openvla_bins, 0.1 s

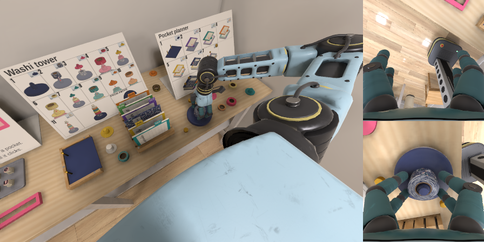R 85 -47 633, 0 52 85, 31 81 -50, 51, tips 18 -34 130, 19 33 131, -19 33 131, -19 -34 131. L -470 315 170, 0 53 85, 50 -74 46, 112, tips 19 66 131, 19 -66 131, -19 -66 131, -19 66 131. Base. Head -40 59. Camera 557, 0 -52 -85

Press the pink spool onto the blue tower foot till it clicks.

128 125 124 128 127 126 121 128 129 128 128 128 128 128 128 128 128 128 128 128 128 128 128 128 128 255 128 128 128 128 128 128 128 128 128 128 128 128 128 128 128 128 128
